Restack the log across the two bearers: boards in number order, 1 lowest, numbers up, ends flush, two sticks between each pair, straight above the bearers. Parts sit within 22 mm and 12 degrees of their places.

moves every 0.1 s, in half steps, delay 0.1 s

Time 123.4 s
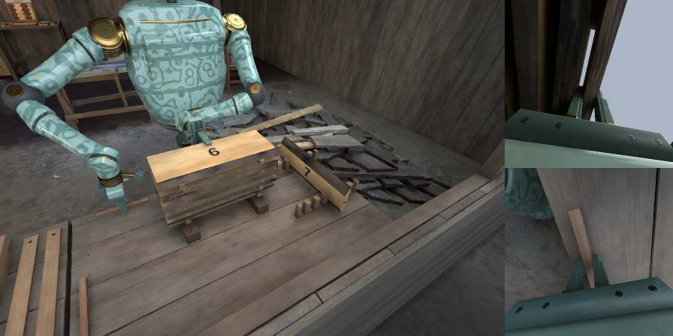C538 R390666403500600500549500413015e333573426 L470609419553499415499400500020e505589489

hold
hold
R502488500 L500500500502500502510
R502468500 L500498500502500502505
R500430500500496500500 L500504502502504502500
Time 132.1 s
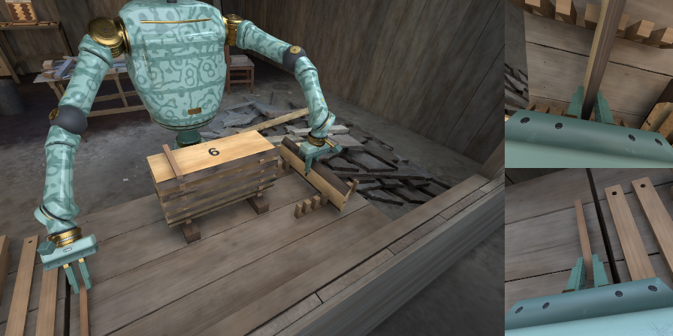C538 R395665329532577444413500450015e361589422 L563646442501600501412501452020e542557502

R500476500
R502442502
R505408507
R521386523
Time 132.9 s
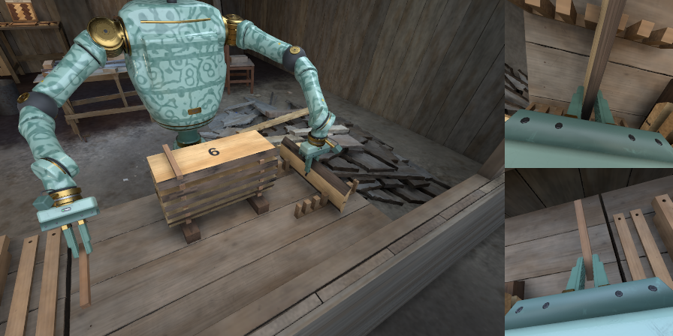C538 R403633339532577444413500450015e341580424 L563646442500600501412501452020e542557502

R570396572
R571396574
R569400574
R573404576
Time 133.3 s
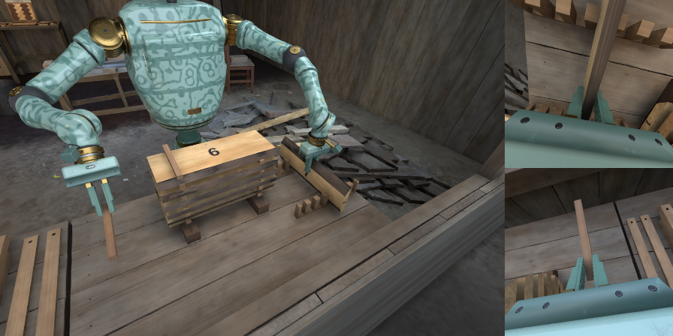C538 R419610356532577444413500450015e339575423 L563646442500600501412501452020e542557502

R576412581
R583434588
R587460592
R590484595500500500500
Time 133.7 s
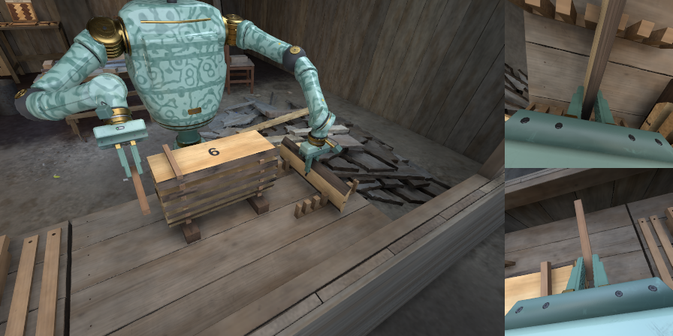C538 R435597374532577444413500450015e350576417 L563646442500600501412501452020e542557502

R592498597
R592504597
R590504597
R590504597
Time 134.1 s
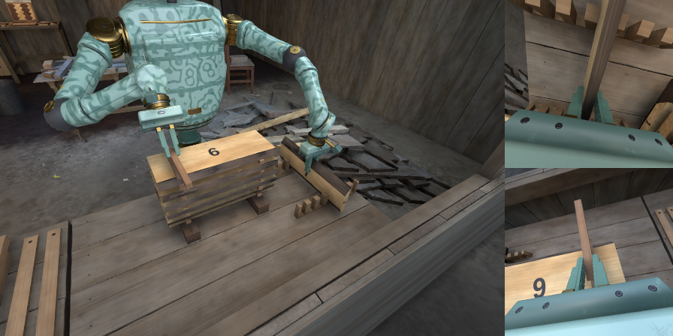C538 R454597394532577444413500450015e370583416 L563646442500600501412501452020e542557502

R590504597
R588504595
R588506595
R588506597500500498500e613510540
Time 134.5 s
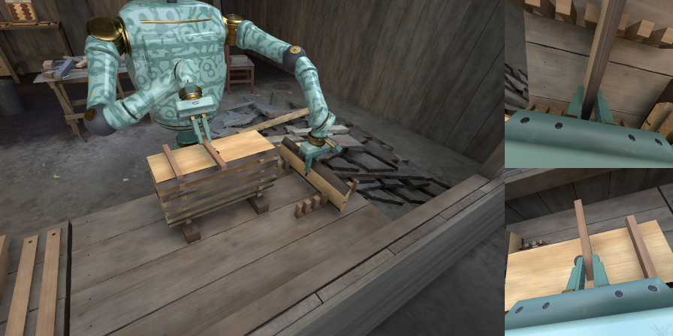C538 R473598414531577444413499450015e394587421 L563646442500600501412501452020e542557502

R588506597e608506547
R585506592e601502556
R578510585e586500558
R557516566e560498542
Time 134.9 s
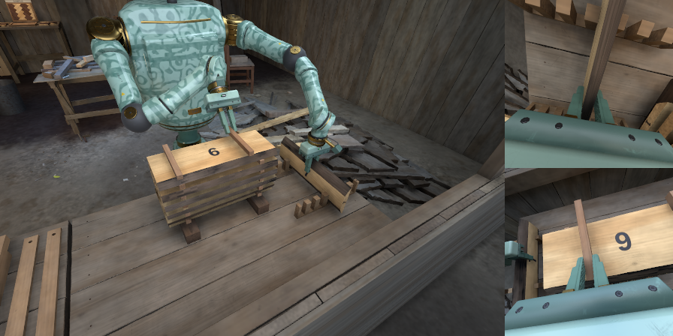C538 R488599431531577444413500451015e411588429 L563646442500600501412501452020e543557502

R536522542e533498523
R515522519e511498508
R505518507
R498512500
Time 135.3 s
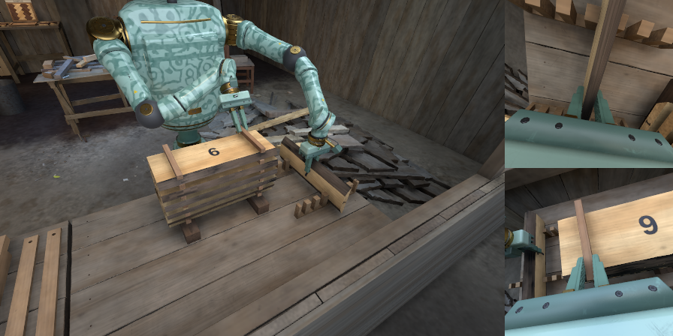C538 R495604439532576444413500451015e419588435 L563646442500600501412501452020e542557502

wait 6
R498500500
hold
hold
hold
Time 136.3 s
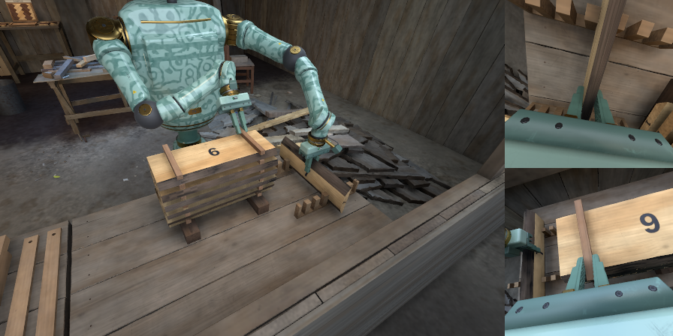C538 R495605438532576444413500450015e419588435 L563646442500600500412501452020e543557502

L498484500
R500502500500502500523 L498464502
L498422500
R496498501500500500500 L498388500e526428526
R496492501 L492368501497494504500e526416530
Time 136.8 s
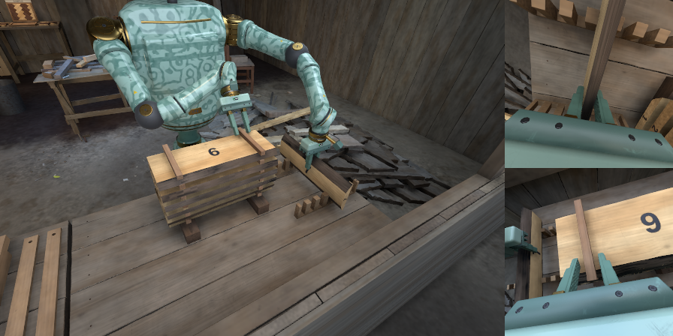C538 R495605438531577444413500451038e419588435 L563640442500600501412501452020e545553504

R496484501 L481368503495486507500e523418534
R494472497 L459368504492478515500e523426548
R485466492 L434374506486474522500e522430556
R463470476 L414382505482472524500
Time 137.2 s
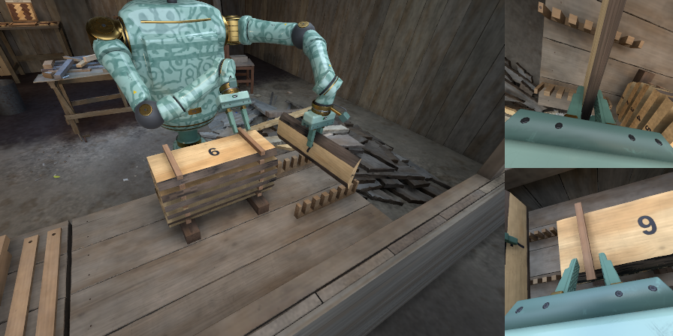C538 R494601437532577444413500451038e419588435 L557611442493600495419492442020e551533515

R439478460e451500462 L405386501480472523500
R418488445e425474422 L397392498480472523500
R405490433500500500504e403438398 L396396490478470523500
R398490429e387428405 L391420485474468524500
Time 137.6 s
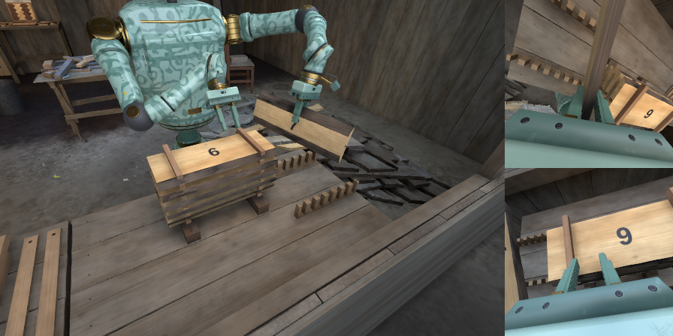C538 R484597430532576444413500451038e410587427 L540592442482596480433473431020e553525523

R395490431500500500521e380454437 L387450482472468524500
R395490431e374480464 L392480481470468522500
R396490429500502502520e371490484 L402498479471470518500
R396492427 L414508480473472516500
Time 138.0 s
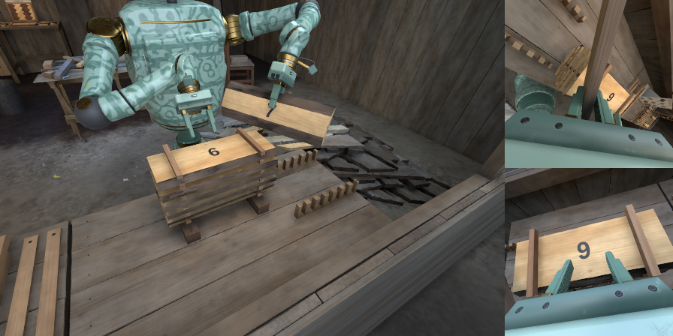C538 R463595416533576444413501450060e385577413 L518581438476587456456450425020e553521529

R396492429500500502520 L426508482476476512500
R396492429 L436510484478478511500
R398490429500500500510 L440510483476480510500
R398492429 L444510481474478510500
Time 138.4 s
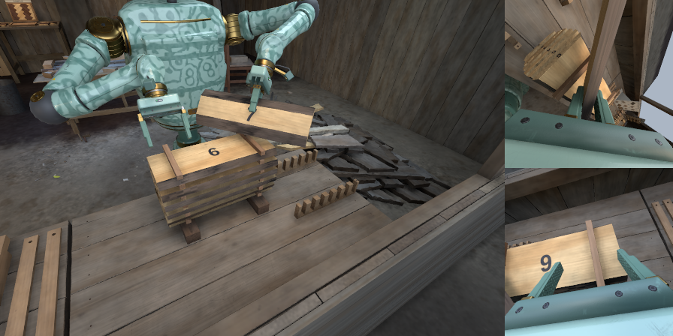C538 R439594399532577444413500450110e350571415 L501584432481574435477433430020e552522522

R397494431 L447508478472476508500
R397496431 L449508474469474507500
R401498434 L450510470467470505500
R412498440 L451512466463468504500
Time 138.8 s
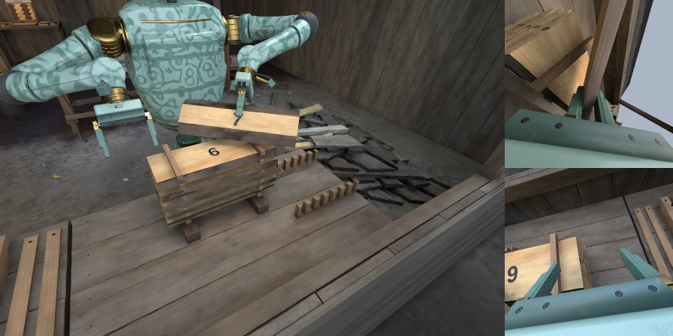C538 R421593386532577445413500451110e331561422 L492586428490561421490420440020e551534515

R427498450498500500500 L449510466461468502500
R452498468 L446510467460466500500e429608420
R474498484 L444508469460466496500
L444508471459466494500
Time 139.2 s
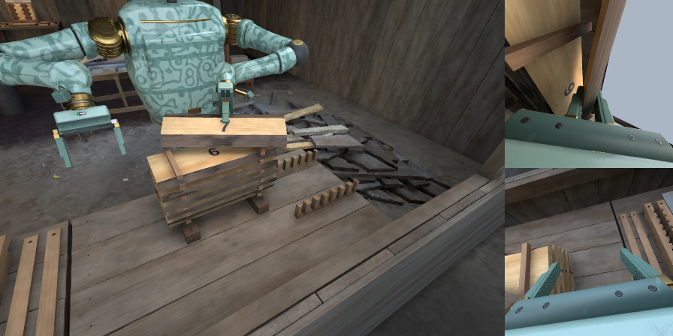C538 R405593375532576444413500451110e319549430 L481590420514535407504406466020e536561495

L449508476461466492500
L465508489463466488500
L482506497468468487500
L494506501477474490500
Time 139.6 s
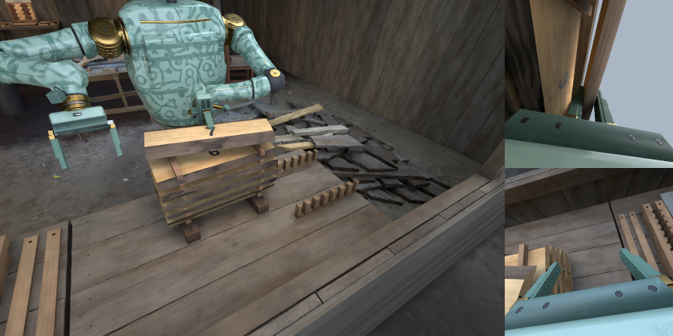C538 R404593374532576444413500451110e319548430 L472592416539509408503400492020e516581490

L500508502488482496500
L502508502
hold
L500500502498500498500
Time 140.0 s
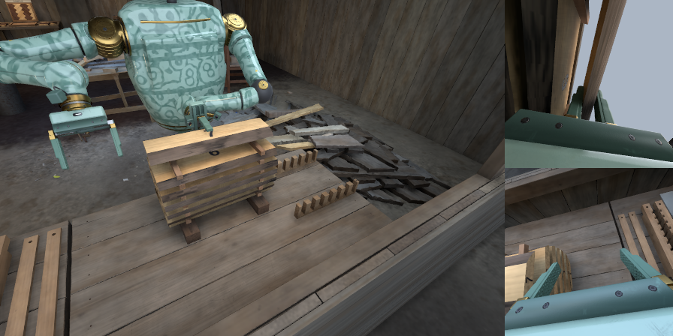C538 R404593374532576444413500451110e319549430 L472594416549501413500400499020e512586490

hold
hold
hold
hold
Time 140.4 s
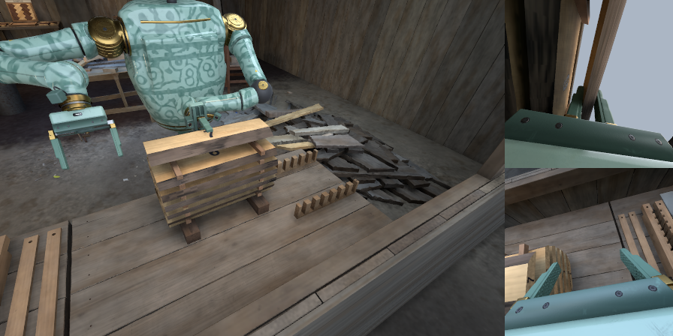C538 R404593374532576444413500451110e319549430 L472594416549500413500400499020e511586490

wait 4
L505498493
L508500485498496500500e498488490
L511506481
L506514485500496500500
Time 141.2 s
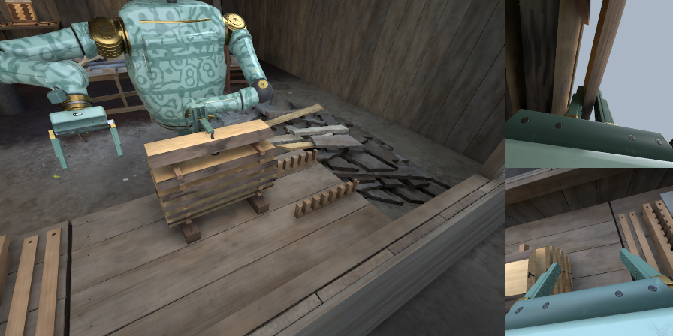C538 R404593374532576444413500451110e319548430 L473595414551500414500400500020e511585489

L503520492
L500520498
L500514502
L500506502498500500500
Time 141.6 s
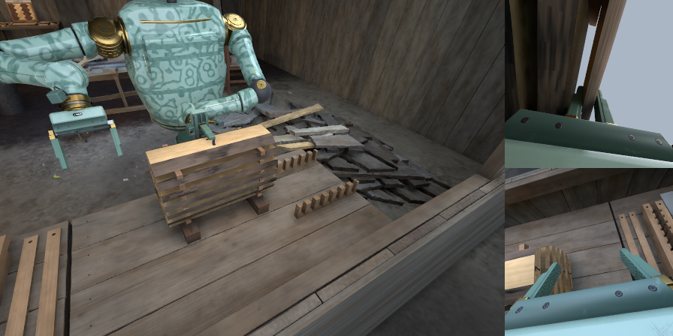C538 R404593374532576444413500451110e319548430 L474599412551500414499400499020e510586489

L500502502
hold
hold
L500500502502500502510
L500500502502500502505
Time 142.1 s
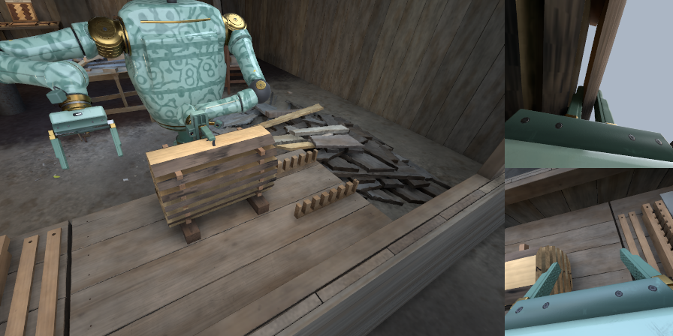C538 R404593374532576444413500451110e319548430 L474600412551499414499400500020e510586489

L499500504502504502500
L497502508500508500500
L492500515500518500500
L488500524500528500500
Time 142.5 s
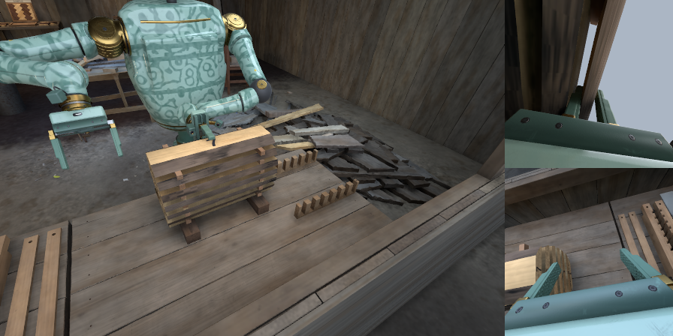C538 R404593374532576444413500451110e319549430 L473600413549500413499400500024e511585489

L485502530500532500500
L485502532500534500500e548456501
L485502530502534500500
L485502532502536500500
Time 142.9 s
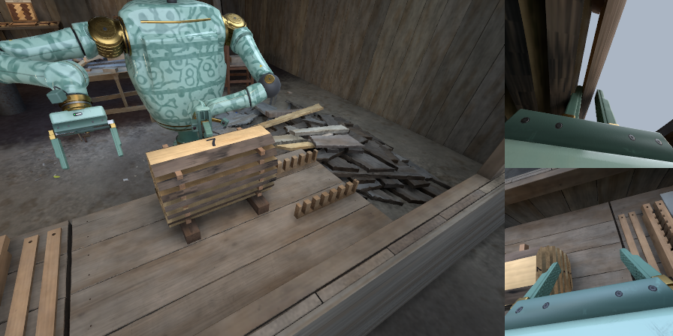C538 R404593374532576444413500451110e319549430 L470599418529499404499400501024e520579490

L483502532500536500500
L485500532500534500500
L485496530500534500500e528446500
L485488530500532500528e527440498
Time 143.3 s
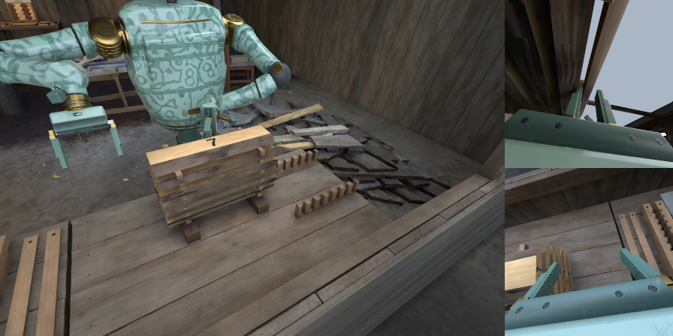C538 R404593374532576444413500451110e319549430 L467600425501500400500400500025e530566491

L488460522500524500500e524438500
L494428515500514500540e524432502
L497396506500506500540e524422504
L498380502500502500540e521414505
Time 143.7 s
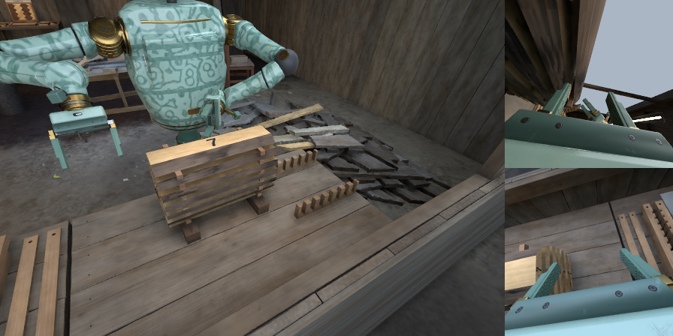C538 R404593374532576444413500451110e319548430 L465589429486500401500400500084e535552491

L498378500e517416509
L500390500e512424512
L500422500
L500458502
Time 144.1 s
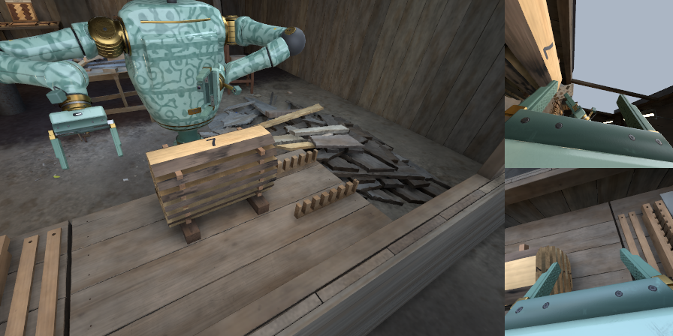C538 R404593374532576444413500451110e319549430 L464568429486500401500400500109e537539493

L500484500
L500494500
hold
hold
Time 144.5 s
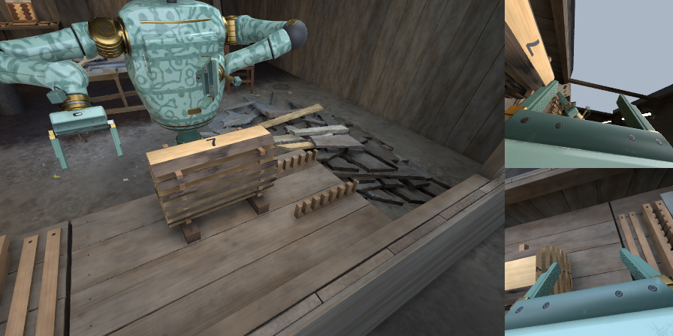C538 R404593374532576444413500451110e319549430 L464562429486500401500400500109e538535494

hold
hold
hold
hold
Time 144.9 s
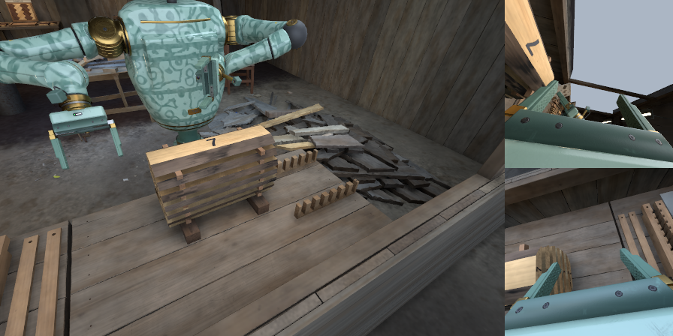C538 R404593374532576444413500451110e319549430 L464562429486500401500400500109e538535494

hold
hold
hold
hold
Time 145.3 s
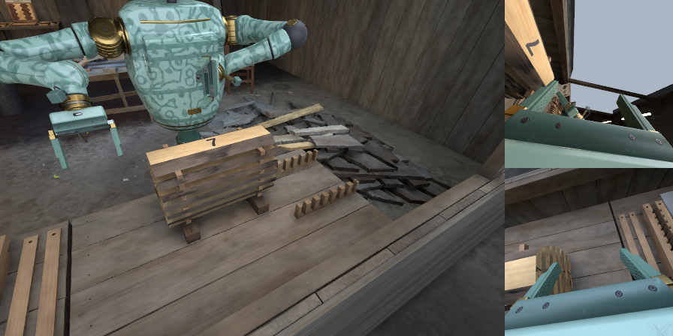C538 R404593374532576444413500451110e319549430 L464562429486500401500400500109e538535494

done
